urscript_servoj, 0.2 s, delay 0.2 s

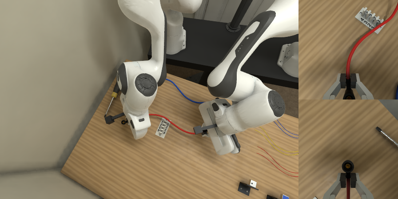R joints -11 14 6 130 -47 25 -93, 631 -419 58, 26 -32 -91, -78 -63 -1, 8. L joints 85 44 -50 105 80 35 108, 594 -101 59, 26 -43 -87, -86 -51 0, 8. Camera 736 -229 711, -31 -19 -93, -28 95 -10
servoj([-0.1997, 0.2508, 0.1025, 2.2719, -0.8262, 0.4370, -1.6239]) # right
rq_move(229) # right
servoj([1.4921, 0.7714, -0.8779, 1.8316, 1.3921, 0.6175, 1.8882]) # left
rq_move(228) # left

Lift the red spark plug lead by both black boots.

servoj([-0.1779, 0.2165, 0.0707, 2.2899, -0.7796, 0.5643, -1.4045]) # right
rq_move(255) # right
servoj([1.3898, 0.7630, -0.8266, 1.7590, 1.3505, 0.7589, 1.6765]) # left
rq_move(255) # left
